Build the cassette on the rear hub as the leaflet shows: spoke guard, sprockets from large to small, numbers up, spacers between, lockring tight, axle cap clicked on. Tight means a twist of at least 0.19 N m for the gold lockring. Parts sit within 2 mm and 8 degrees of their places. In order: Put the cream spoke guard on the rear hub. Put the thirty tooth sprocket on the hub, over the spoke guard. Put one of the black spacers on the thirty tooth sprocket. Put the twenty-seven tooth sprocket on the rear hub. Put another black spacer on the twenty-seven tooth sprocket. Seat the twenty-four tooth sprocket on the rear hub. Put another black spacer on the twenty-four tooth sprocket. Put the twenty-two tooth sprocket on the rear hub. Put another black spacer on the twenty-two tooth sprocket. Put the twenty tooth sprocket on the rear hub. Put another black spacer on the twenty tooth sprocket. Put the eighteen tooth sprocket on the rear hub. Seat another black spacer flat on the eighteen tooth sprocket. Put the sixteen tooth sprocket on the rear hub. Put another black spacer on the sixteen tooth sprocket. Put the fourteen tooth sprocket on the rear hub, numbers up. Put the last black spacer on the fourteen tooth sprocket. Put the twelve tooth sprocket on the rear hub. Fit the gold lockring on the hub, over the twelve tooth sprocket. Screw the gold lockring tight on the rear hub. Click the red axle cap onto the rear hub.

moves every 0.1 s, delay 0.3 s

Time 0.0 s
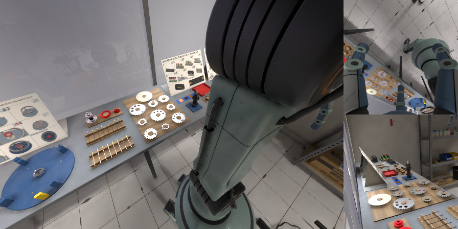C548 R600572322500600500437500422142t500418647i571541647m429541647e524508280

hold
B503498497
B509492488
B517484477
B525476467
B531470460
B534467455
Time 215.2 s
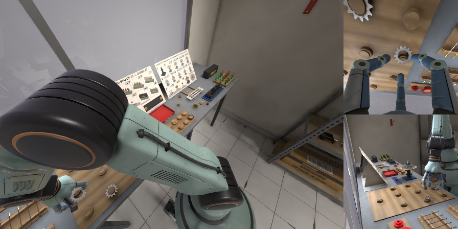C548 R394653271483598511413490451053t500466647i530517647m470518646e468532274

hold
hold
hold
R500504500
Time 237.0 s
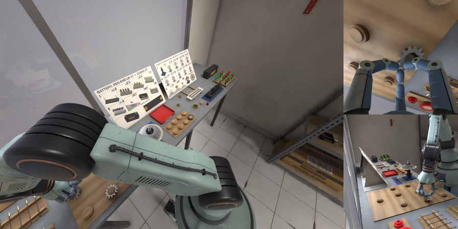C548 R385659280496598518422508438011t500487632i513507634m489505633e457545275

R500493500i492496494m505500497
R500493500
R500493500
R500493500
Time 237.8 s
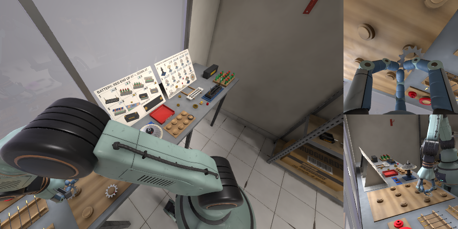C548 R385653280496598518422508438011t500487632i513507634m489505633e459542275

R500492500
R501484500t500501500i492495493m505501498
R505479503500503500500
R511477508500506499500
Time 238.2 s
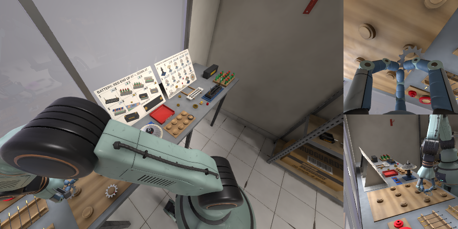C548 R385652280496598518422509438011t500487632i513507634m489505633e459542275

R519476514500509499500
R526477520501512499500
R531476523501514499500
R533475524500516498500
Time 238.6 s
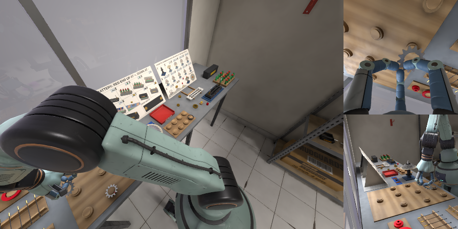C548 R389643282498598518419509442011t500487633i514507634m489505633e463537276

R534474526500517498500
R534475526501517498500
R534477526501518498500
R536478527501519498500
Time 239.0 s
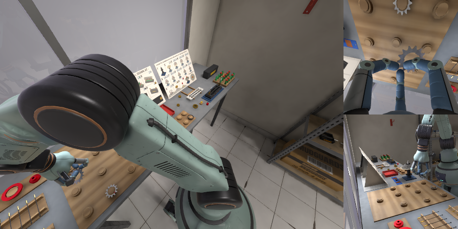C548 R404631294504598518407510465011t500487633i514507634m489505633e477525281

R536481527501519498500
R535484527501519498500
R536487527501520497500
R536490527501520498500
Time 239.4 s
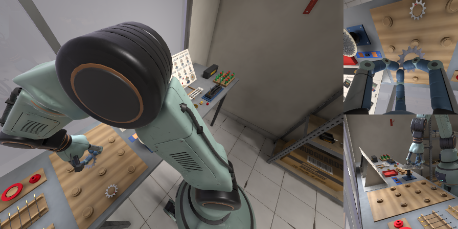C548 R418622304510598518401512488011t500487633i514507634m489505633e486520284

R536493527501519498500
R536495527501519498500
R536497527501519498500
R535499527501519498500
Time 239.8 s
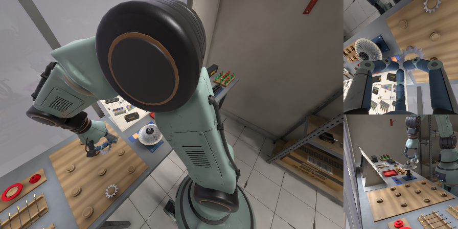C548 R434617316517598515402514517011t500487633i514507634m489505633e496515286

R535500527501519498500
R535500527501519498500
R535499527501519498500
R536500526501519498500
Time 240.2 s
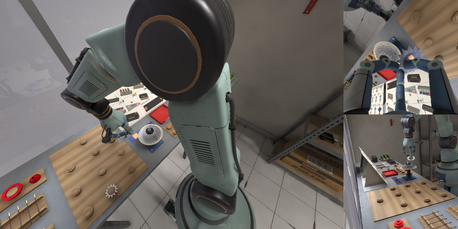C548 R451616329523597509414516548011t500487633i514507634m489505633e505513289

R536500527501519498500
R535500527502519498500
R536500528502519498500
R537500528501518498500
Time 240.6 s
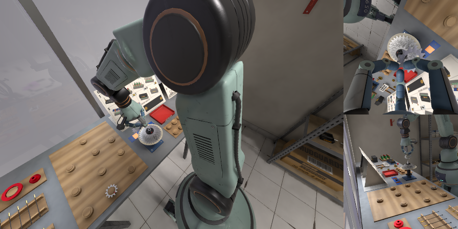C548 R465616339526596503429517568011t500487633i514507634m489505633e508512290

R538501528501519498500
R538504528501519498500
R539509528501519498500
R540514527501518498500
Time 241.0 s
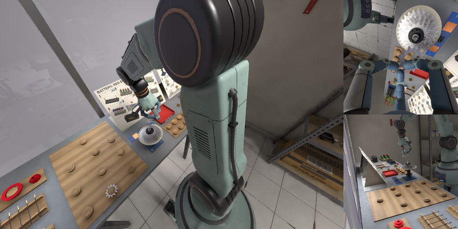C548 R481616351528596496451518586011t500487633i514507634m489505633e510512294

R538519524501518498500
R536525522502517498500
R534531519502517498500
R532534517501516498500
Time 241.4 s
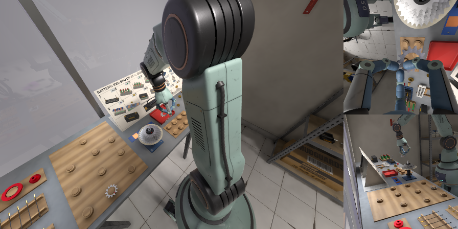C548 R499621363528595488478518596011t500487633i514507634m489505633e512514302

R530536516501515498500
R527536514501513499500
R520532510501509499500
R513528506501506499500
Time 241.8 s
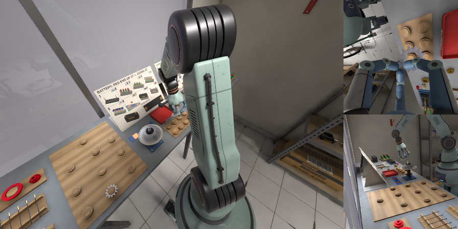C548 R513634371527595482504517598011t500487633i514507634m489505633e513519314

R507523503
R503519501
R501516500
R500513500
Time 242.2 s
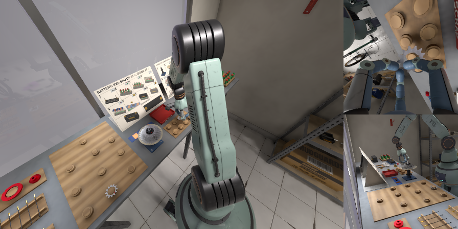C548 R521648374526594479517517597011t500487633i514507634m489505633e514526326

R500507500
hold
R500500500
hold
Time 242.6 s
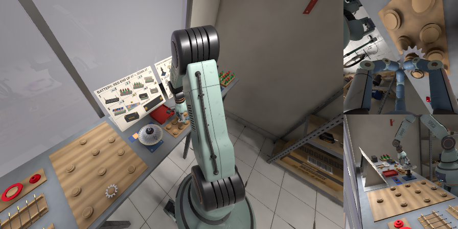C548 R522654375526594480517517597011t500487633i514507634m489505633e514530330

R499501500
R499503500500501500500
R499506500500503499500
R499508500499504499500
R499509500499505499500
R499508500499504499500
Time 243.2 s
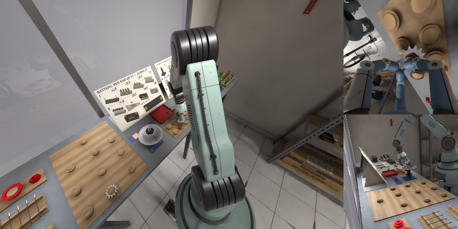C548 R521655375526595480517516597011t500487633i514507634m489505633e513530331

R499507500499503499500
R500504500500502500500
hold
R500500500
